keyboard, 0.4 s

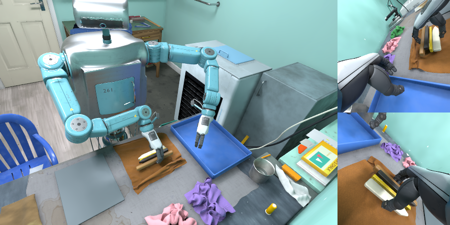R 4 772 600, 3 100 -4, 54 -4 -84, 65, tips 15 8 124, 21 88 125, 4 88 126. L 213 706 648, -1 100 -4, 22 4 97, 46, tips 16 -16 124, 21 -77 126, 4 -77 126. Base. Camera 814, 6 64 77, 100 -9 0

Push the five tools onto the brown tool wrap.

R> a15 f13 w28 e1 x15 L> x1
